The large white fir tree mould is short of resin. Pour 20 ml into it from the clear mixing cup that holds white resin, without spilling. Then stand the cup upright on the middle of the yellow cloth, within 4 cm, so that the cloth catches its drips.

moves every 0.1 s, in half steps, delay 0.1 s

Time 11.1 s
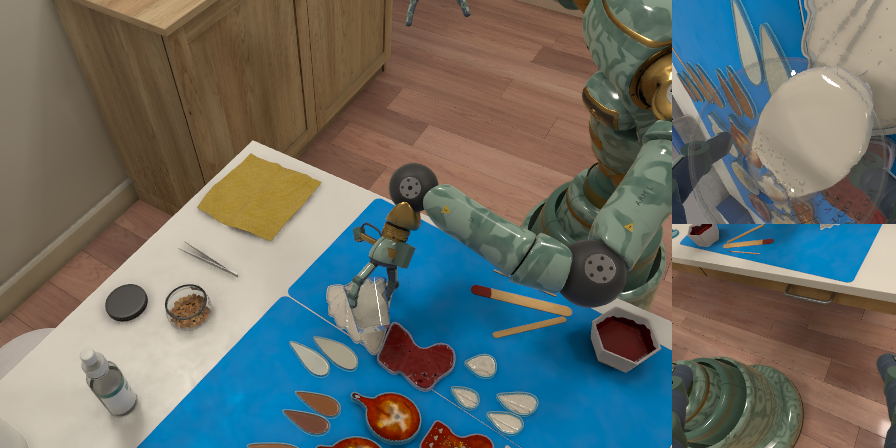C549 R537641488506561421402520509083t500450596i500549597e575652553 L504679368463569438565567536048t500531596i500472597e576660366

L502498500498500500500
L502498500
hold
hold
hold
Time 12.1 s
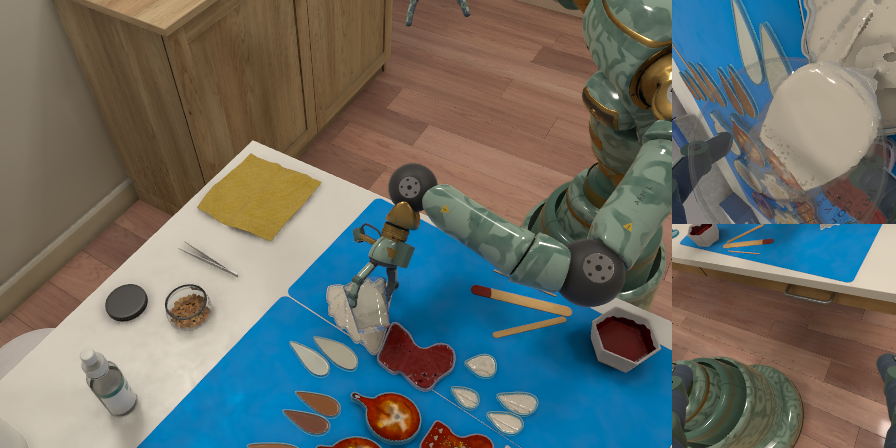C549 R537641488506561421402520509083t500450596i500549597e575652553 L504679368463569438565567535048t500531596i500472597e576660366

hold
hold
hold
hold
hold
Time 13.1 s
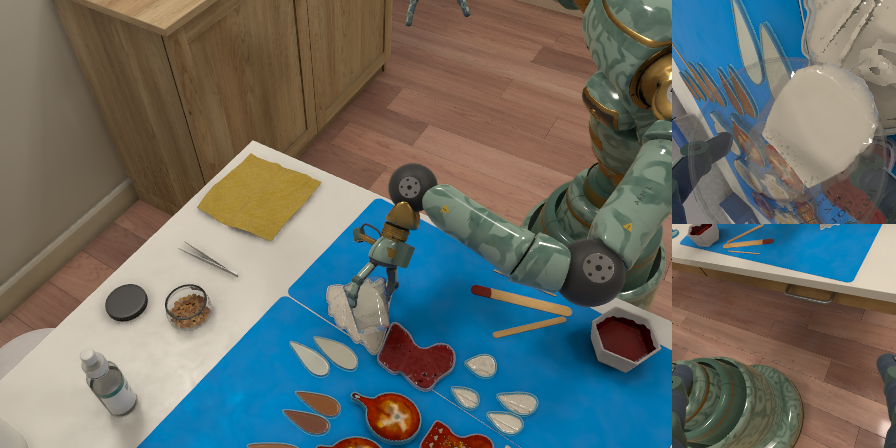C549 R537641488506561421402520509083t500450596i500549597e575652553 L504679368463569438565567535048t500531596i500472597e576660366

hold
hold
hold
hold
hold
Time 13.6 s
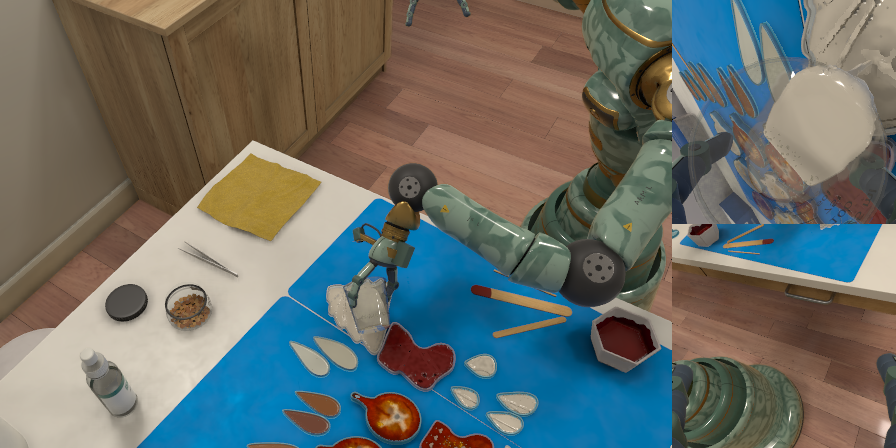C549 R537641488506561421402520509083t500450596i500549597e575652553 L504679368463569438565567535048t500531596i500472597e576660366

hold
L502498500502500500500
L502498500504500502500
L504496498508500502500
L504492496514500503500
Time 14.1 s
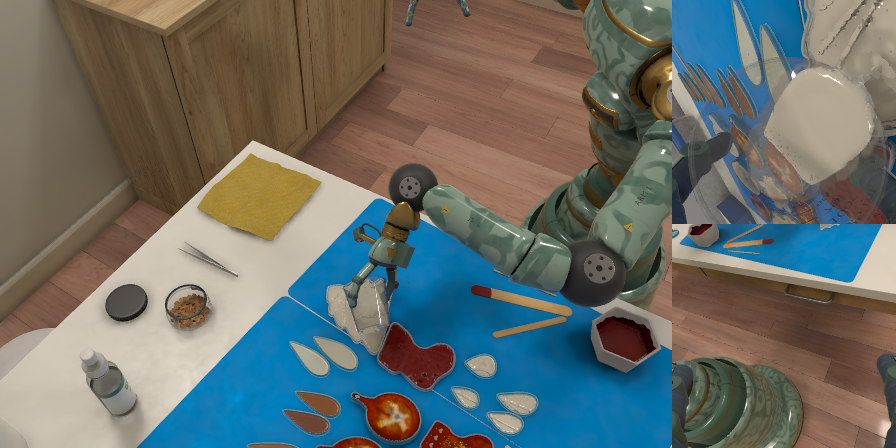C549 R537641488506561421402520509083t500450596i500549597e575652553 L504678368462570440565567537048t500531596i500472597e576660366

L504490496520500505500
L504490494524500505500
L504488494528500505500
L504484494532500506500
L502482494534500508500e509490488
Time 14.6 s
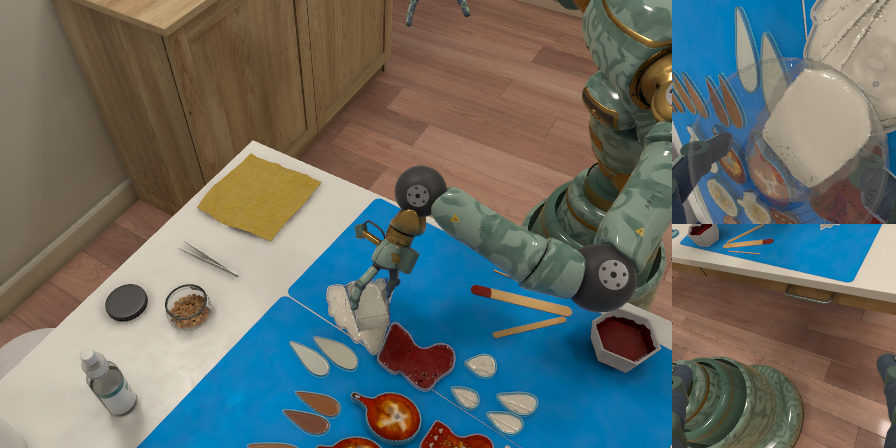C549 R537641488506561421402520509083t500450596i500549597e575652553 L505676367459581458562559552048t500531596i500472597e579659363

L502482496536500508500
L504480496536500508500
L504482496536500508500
L504484498536498508500
L502484500536498508500
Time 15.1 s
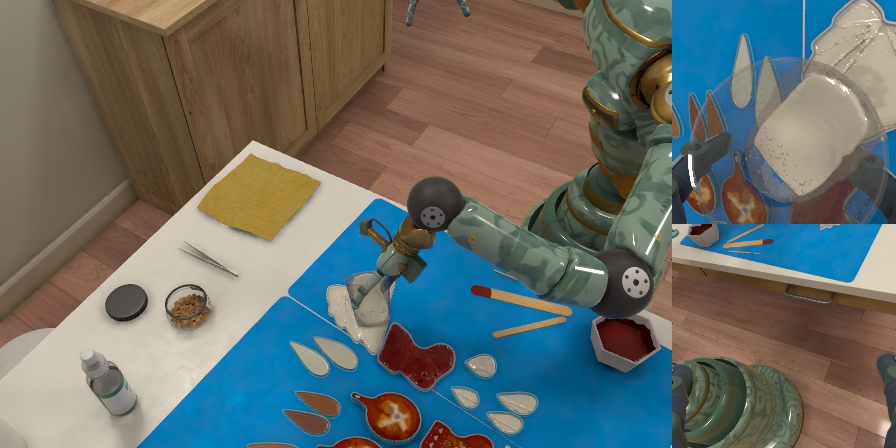C549 R537641488506561421402520509083t500450596i500549597e575652553 L505672366452587487558542570048t500531596i500472597e583658360

L498486506536498506500
L495488514534496508500
L487492529534492508500
L478498539534490508500
L469502554532488508500
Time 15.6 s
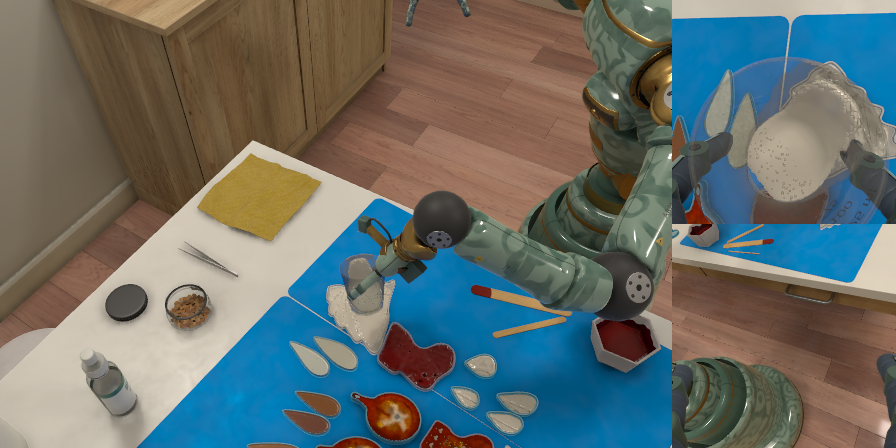C549 R537641488506561421402520509083t500450596i500549597e575652553 L502669372446583512551521583048t500531596i500472597e582661362

L463502564529486511500
L459502572526486509500
L456502576522486509500
L452502580518484509500
L448502583514484507500
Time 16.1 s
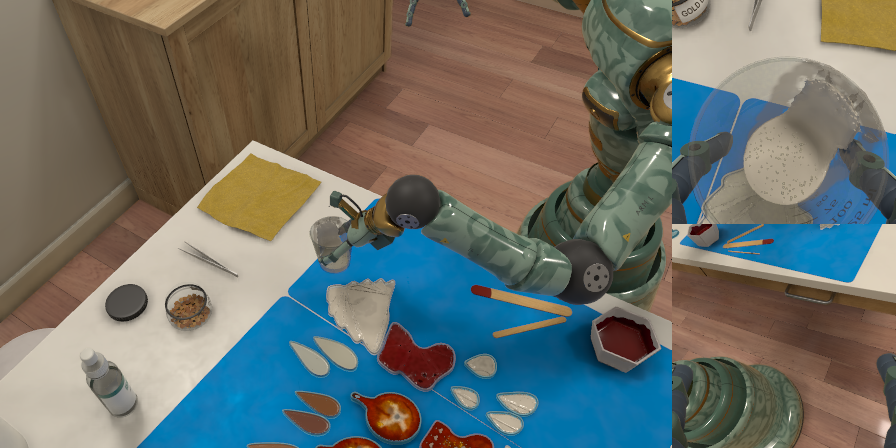C549 R537641488506561421402520509083t500450596i500549597e575652553 L489670392437574522538504592048t500531596i500472597e573666373

L446500585510484506500
L446500587506484504500
L448502587502484502500
L448504587500484500500e452474574
L446508585500484500500e454466578
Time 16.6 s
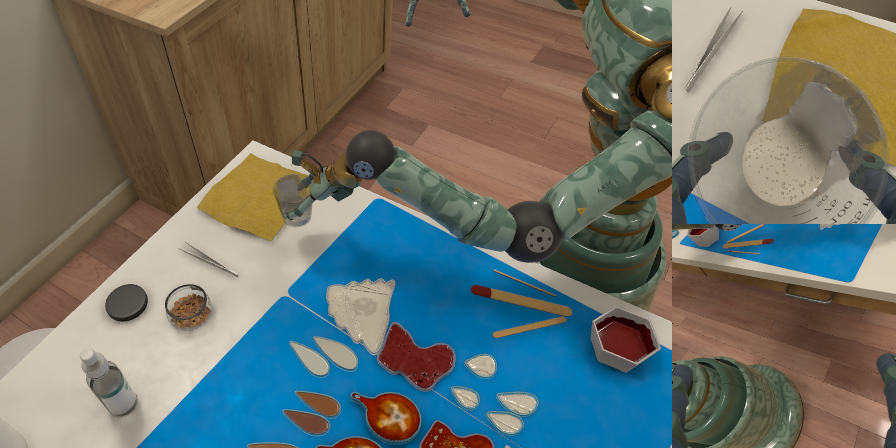C549 R537641488506561421402520509083t500450596i500549597e575652553 L474672415432572516524500597048t500531596i500472597e560663391

L448516583500486500500
L452532578500488500500
L457544568500488502500
L476546541
L495542512500498500500
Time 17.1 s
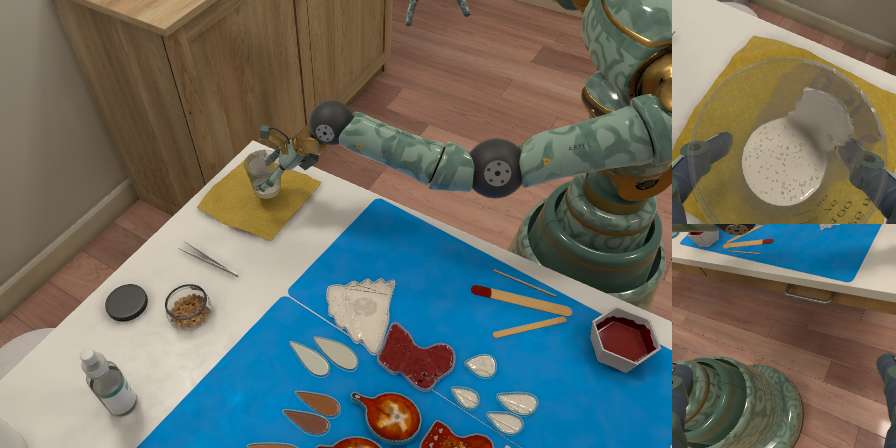C549 R537641488506561421402520509083t500450596i500549597e575652553 L462681434431571509513500599048t500531596i500472597e553655413

L504528498
L506512496
hold
hold
hold
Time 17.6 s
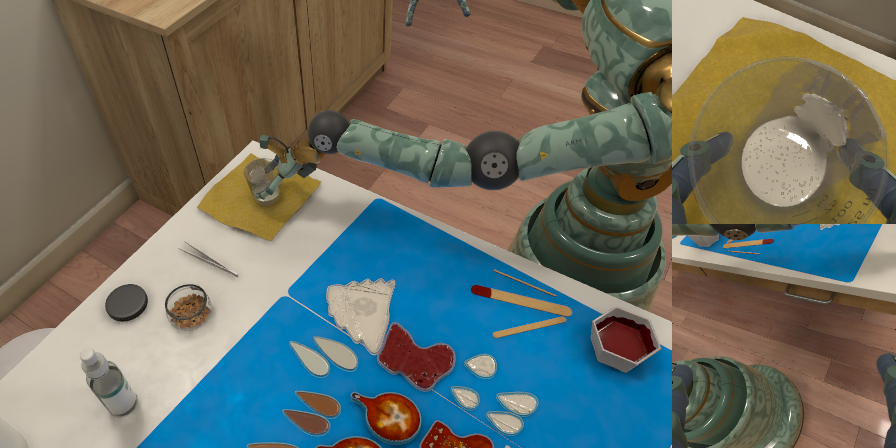C549 R537641488506561421402520509083t500450596i500549597e575652553 L462685434431572509513500599048t500531596i500472597e553655414

hold
hold
L508496496
hold
hold
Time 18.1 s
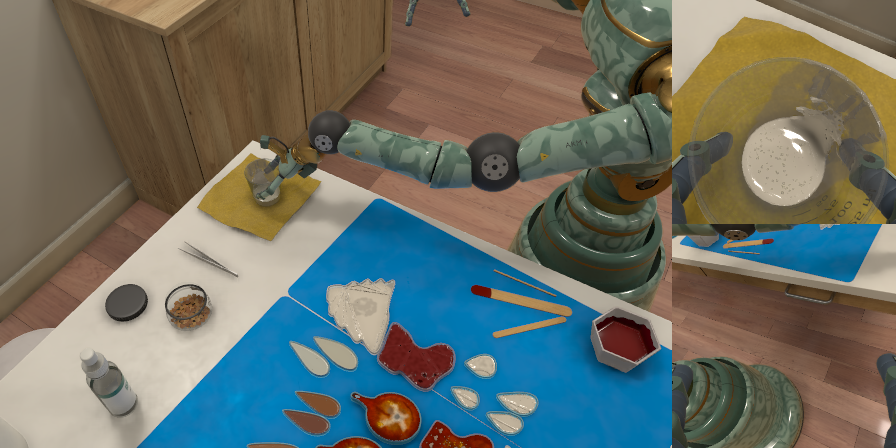C549 R537641488506561421402520509083t500450596i500549597e575652553 L462684433431572509513500599048t500531596i500472597e553656413

hold
hold
hold
hold
hold
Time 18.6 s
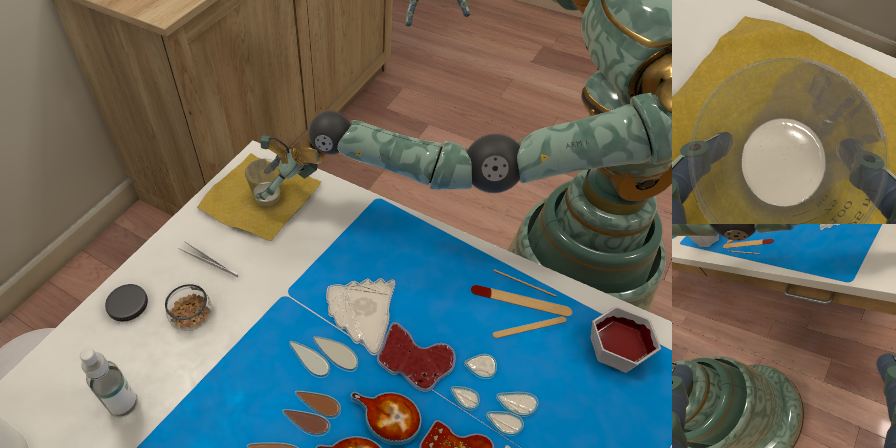C549 R537641488506561421402520509083t500450596i500549597e575652553 L462684433431572509513500599048t500531596i500472597e553656413

hold
hold
hold
Lt500495500i500509500
Lt500499500i500502500
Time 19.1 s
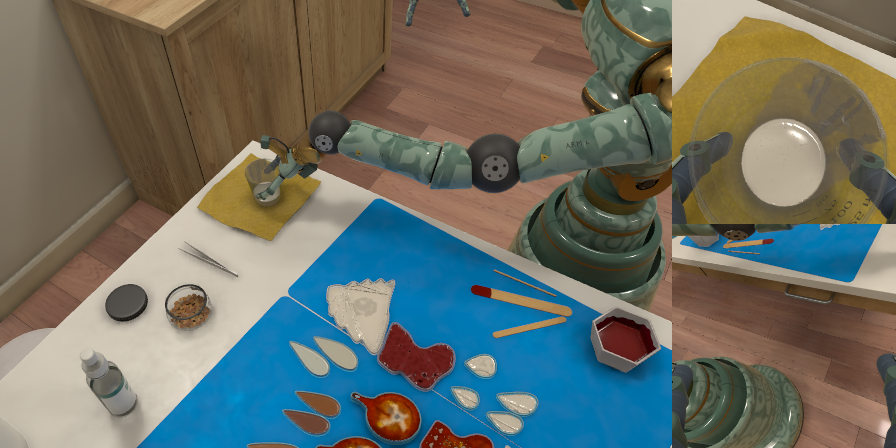C549 R537641488506561421402520509083t500450596i500549597e575652553 L462684433431572509513500599048t500531596i500472597e553656413

Lt500502500i500498500
Lt500504500i500496500
Lt500508500i500491500
Li500491500
Lt500503500i500494500
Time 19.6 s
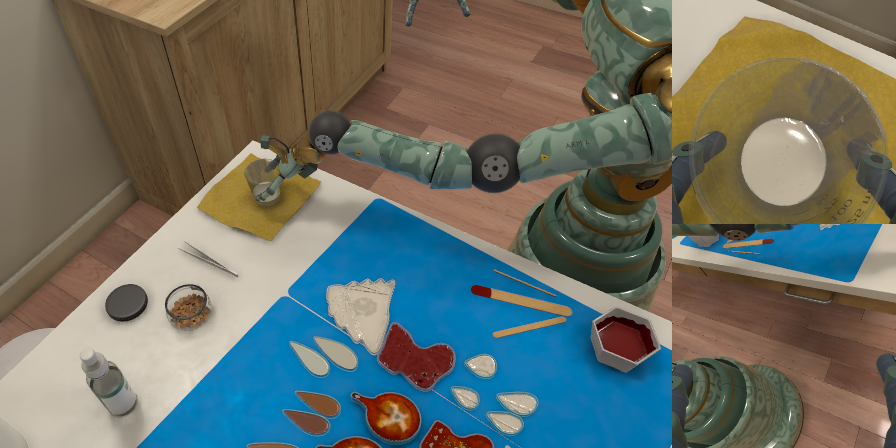C549 R537641488506561421402520509083t500450596i500549597e575652553 L462684433431572509513500599064t500539597i500464597e553656413

hold
hold
hold
L506496498t500507500i500491500
L508490498t500511500i500489500
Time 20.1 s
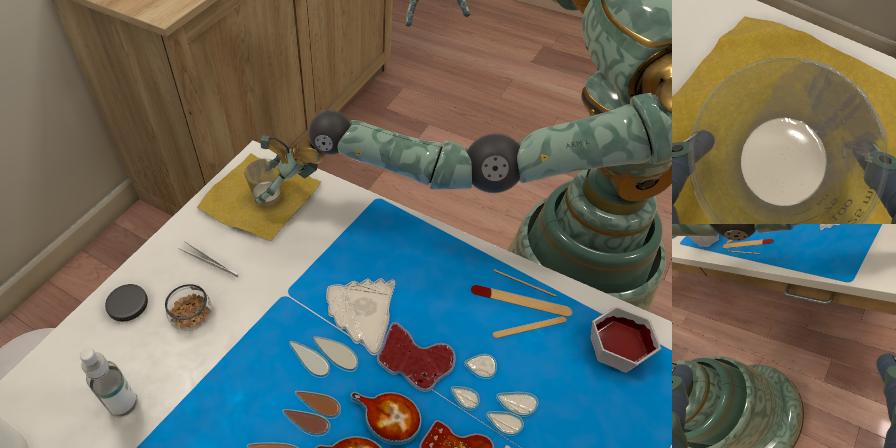C549 R537641488506561421402520509083t500450596i500549597e575652553 L462684433431572509513500599069t500540597i500460597e553656413

L512482497
L518472497
L524458495
L532444494
L538438494
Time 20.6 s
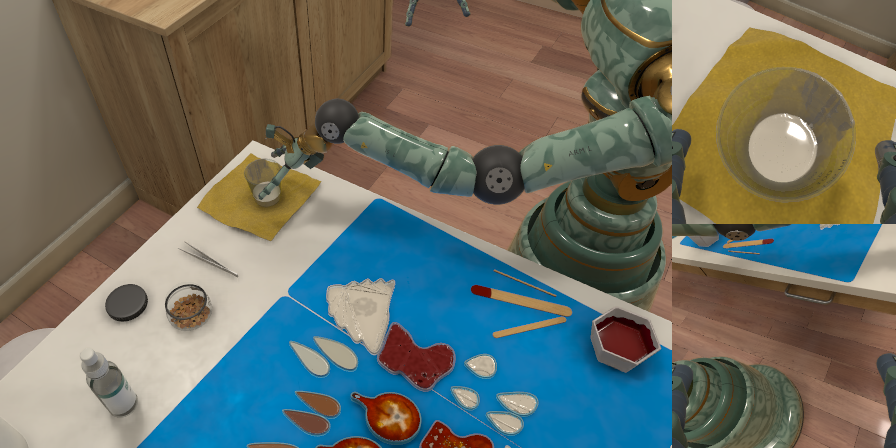C549 R537641488506561421402520509083t500450596i500549597e575652553 L466676433431572509513500599083t500550596i500451597e555659408

L542438494
L542442494e503496472
L536452492
L528464495
L520478497
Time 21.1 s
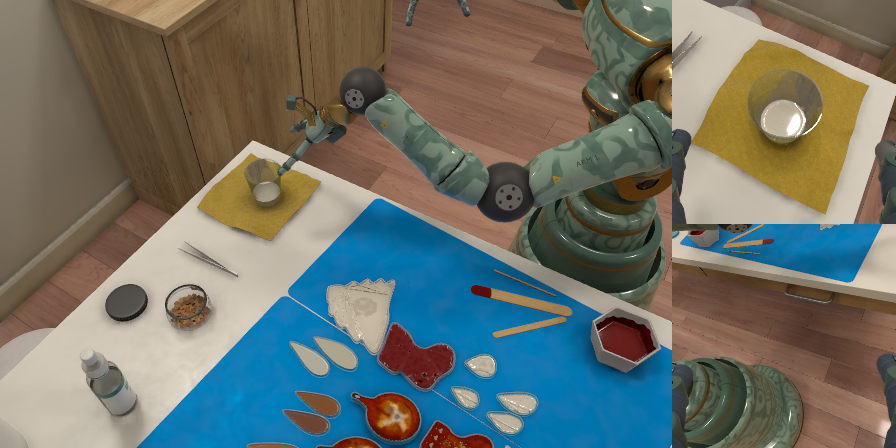C549 R537641488506561421402520509083t500450596i500549597e575652553 L476662431431572509513500599083t500550596i500451597e556659401

L514486497
hold
hold
L502498498
hold
